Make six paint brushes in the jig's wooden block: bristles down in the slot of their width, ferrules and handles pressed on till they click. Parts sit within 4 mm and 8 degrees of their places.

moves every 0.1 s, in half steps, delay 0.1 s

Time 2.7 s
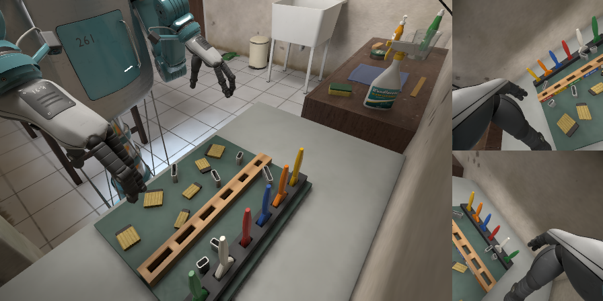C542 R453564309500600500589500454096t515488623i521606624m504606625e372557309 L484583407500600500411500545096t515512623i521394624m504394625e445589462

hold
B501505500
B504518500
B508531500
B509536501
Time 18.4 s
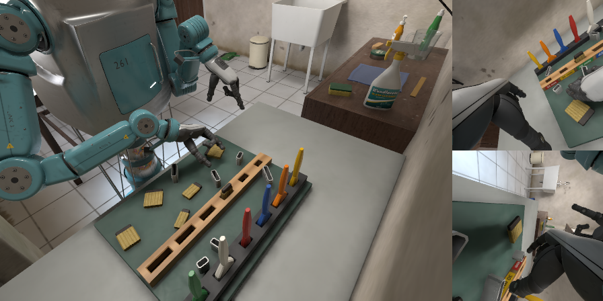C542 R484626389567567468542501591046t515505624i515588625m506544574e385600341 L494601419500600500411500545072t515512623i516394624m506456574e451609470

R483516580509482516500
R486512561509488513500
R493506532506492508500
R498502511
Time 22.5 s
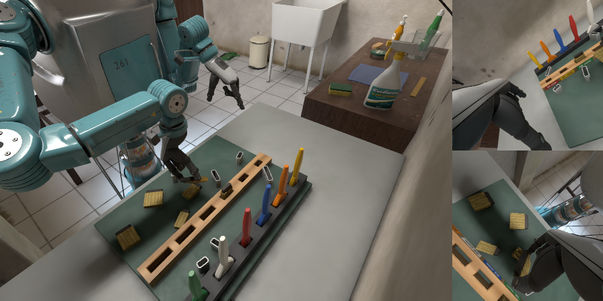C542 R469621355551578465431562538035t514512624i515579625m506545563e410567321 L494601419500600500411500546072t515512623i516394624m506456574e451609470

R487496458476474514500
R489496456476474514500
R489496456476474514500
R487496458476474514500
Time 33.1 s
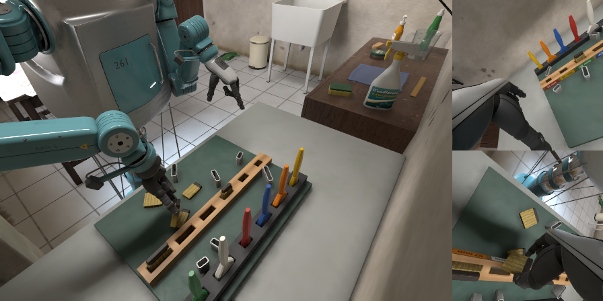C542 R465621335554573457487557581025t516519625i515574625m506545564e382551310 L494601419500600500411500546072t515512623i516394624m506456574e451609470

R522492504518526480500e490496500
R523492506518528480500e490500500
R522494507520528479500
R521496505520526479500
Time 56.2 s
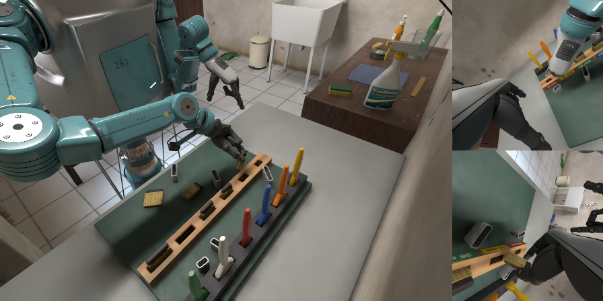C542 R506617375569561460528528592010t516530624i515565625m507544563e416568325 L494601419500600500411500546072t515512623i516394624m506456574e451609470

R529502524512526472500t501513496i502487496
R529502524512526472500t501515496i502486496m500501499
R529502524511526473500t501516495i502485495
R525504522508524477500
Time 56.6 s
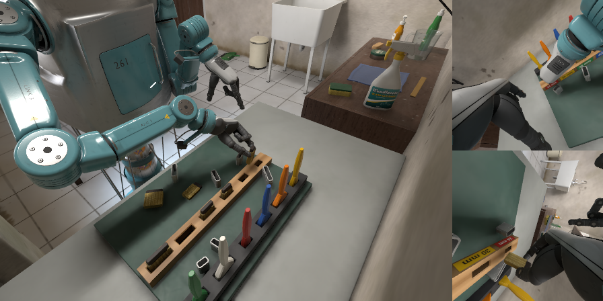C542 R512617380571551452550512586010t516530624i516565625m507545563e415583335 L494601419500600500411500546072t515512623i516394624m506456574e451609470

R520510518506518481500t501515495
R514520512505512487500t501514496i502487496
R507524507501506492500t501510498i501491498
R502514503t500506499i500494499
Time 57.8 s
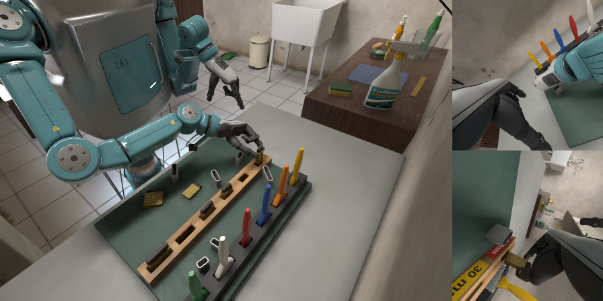C542 R517622382571546446559503580011t516530624i515566626m507545563e415590342 L494601419500600500411500546072t515512623i516394624m506456574e451609470

R498522501500498500500
R500522500
R500520500
R500516500
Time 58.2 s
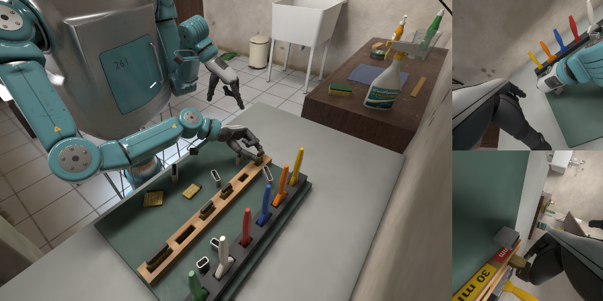C542 R517626383571546447559503581011t516530624i515566626m507545563e414592344 L494601419500600500411500546072t515512623i516394624m506456574e451609470

R500510500
R500506500
hold
hold
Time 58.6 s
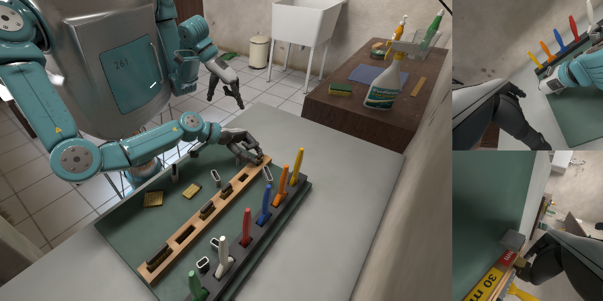C542 R517628383571546447559503581011t516530624i515566626m507545563e414593344 L494601419500600500411500546072t515512623i516394624m506456574e451609470

R500502500t500505498
R500504500t500502499i501497499
Rt500499500i500501500
hold
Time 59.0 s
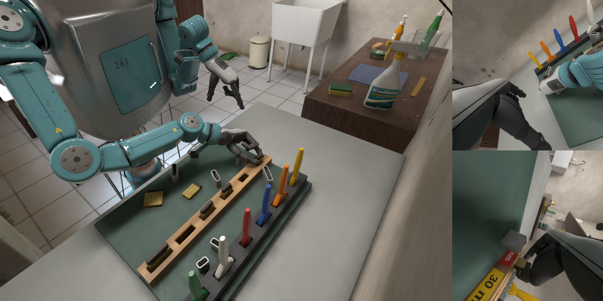C542 R517629383571546447559503581012t516529624i515566625m507545563e413593345 L494601419500600500411500546072t515512623i516394624m506456574e451609470

Rt500499500i500502500
Rt500498500i500503500
Rt500495500i500505500
Rt500494500i500505500m500499505
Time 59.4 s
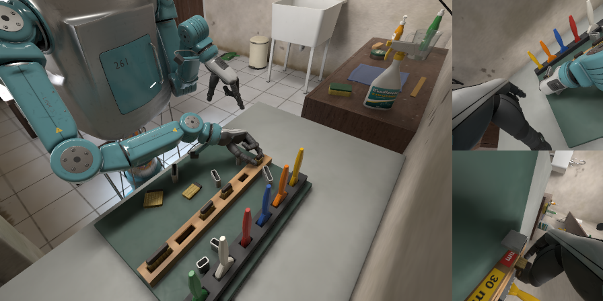C542 R517629383571546447559503581016t516526624i515570626m507545563e413593345 L494601419500600500411500546072t515512623i516394624m506456574e451609470

Ri500503500m500498507
Rm500498508
R500498500m500500506
R499490498m500500504
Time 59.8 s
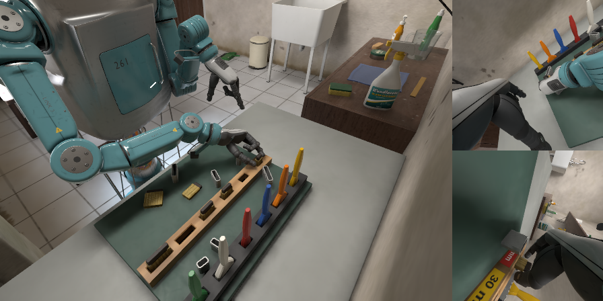C542 R517629383571546447559503581021t516522624i515573626m507543572e413593345 L494601419500600500411500546072t515512623i516394624m506456574e451609470

R499478498
R500466497
R498460494503502500500
R486458476508508504500
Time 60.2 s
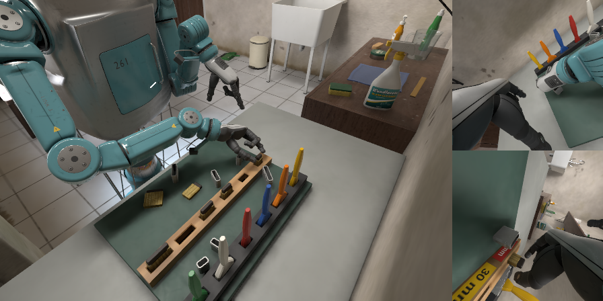C542 R517622382571546447559503581021t516522624i515573626m507543574e414591342 L494601419500600500411500546072t515512623i516394624m506456574e451609470

R472460453515514507500 L499502498
R461468437521520510500e466474455 L494508485497502502500e502500506
R454480427527524511500e457476452 L488514469492504506500t500497501i500502501e506500513
R449484426528524512500t499499500 L481524452484504509500t500492501i500508501e508502519
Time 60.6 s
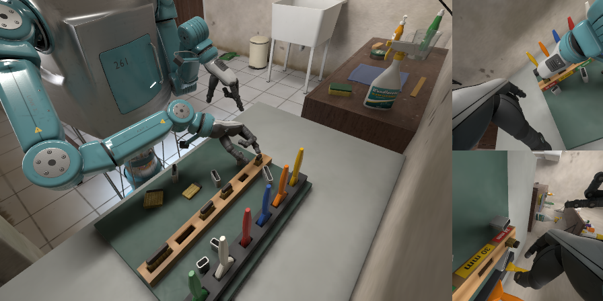C542 R509616369560559446569496572021t516522624i515573626m507543574e408586333 L493603416498600497412500547071t515512623i516395624m506456574e452608471

R445486428528524512500 L477532438481506511500t500489501i500511501e509504520
R444486430527524511500 L473538426478508513500t500489500i500512500e516502523
R440486432527524511500 L471540420475508513500t500488500i500513500e523500526
R437486434528526512500 L470542418473508514500t500488500i500514500e529498524
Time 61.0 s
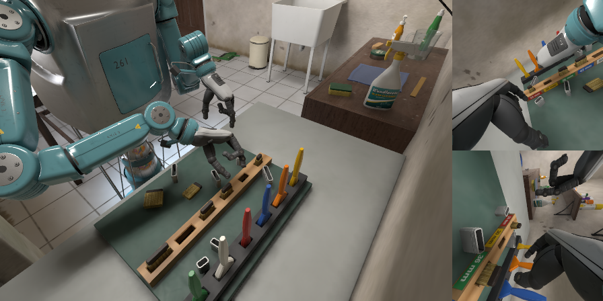C542 R496613354545574450581489557022t515521624i515573626m507543574e395580324 L487610400489598482414500551050t515498624i516410625m506456574e455609476

R435486435526526513500 L469542417473508514500t500486500i500514500e534494520
R434486436526524513500 L469542417473508514500t500488500i500506500e537490515
R431484439527524511500 L469542417473508517500t500496500i500505500e537488508
R426486442527524511500 L470544418474510516500t500498500e523492498
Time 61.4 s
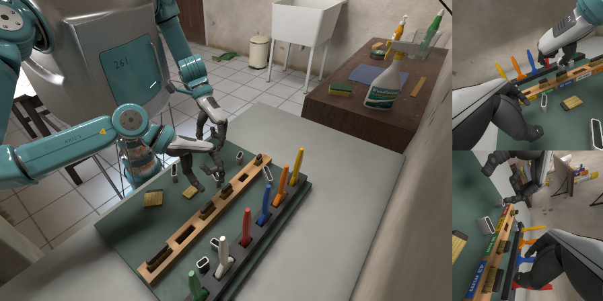C542 R481611341529587460591487539022t515521624i515573626m507543574e381571317 L480619382477591466417501556030t515484624i516422625m506456574e463607478

R424486443528524512500 L472540422475508513500t500498500e500498486
R420486444528524512500 L477532436478506510500t500497500
R424488451525524512500 L481524452484504509500t501487498i501513498m500500499
R452492470515516507500 L489512474491502504500t500499500i499501500m501500500
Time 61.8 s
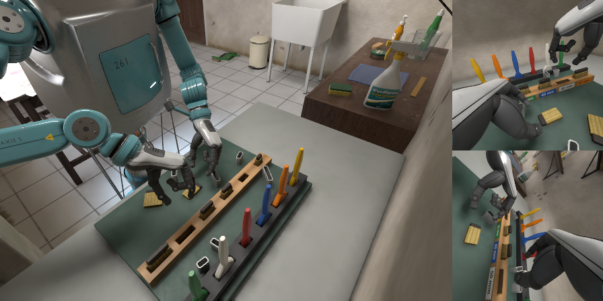C542 R464608330516595474598489519022t515521624i515573626m507543574e365557313 L475626367468583454420502560024t516480624i516427625m506456574e462607475

L496504491t501487498i501512498m500500499
R500500497501500502500 Lt499505501i499494501m500500501
R502500499
Lt499507501
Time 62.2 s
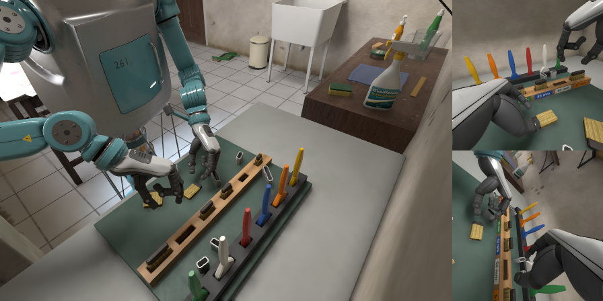C542 R462608329514596476598490517022t515521624i515573626m507543574e363554313 L474627366468582453420503560021t515478624i516428625m506456574e461607474

hold
hold
L495508489500502500500
L489518481
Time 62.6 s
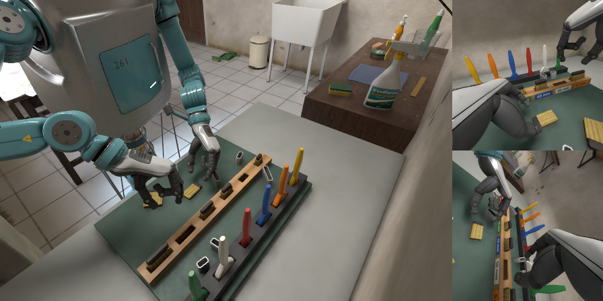C542 R462608329514596476598490517022t515521624i515573626m507543574e363555313 L474627365468582453420503560025t515481624i515425625m506456575e461607474

L485528479
L486534480498502501500
L491532487
L495526493t500496500i500503500
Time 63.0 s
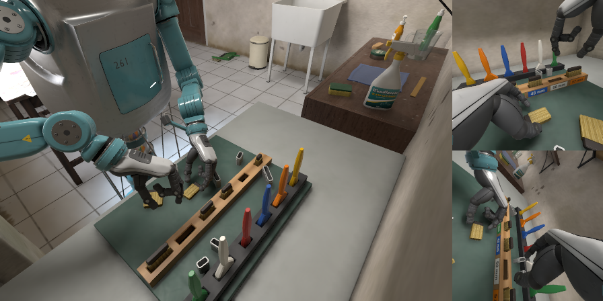C542 R462608329514596476598490517022t515521624i515573626m507543574e363555313 L472634361467582453421503561025t515481624i515425625m506456575e458607471

L498516497t500491500i500508500
L499510498t500494500i500507500
Lt500494499i500505499m500500499
Lt501488497i501510497m500500497
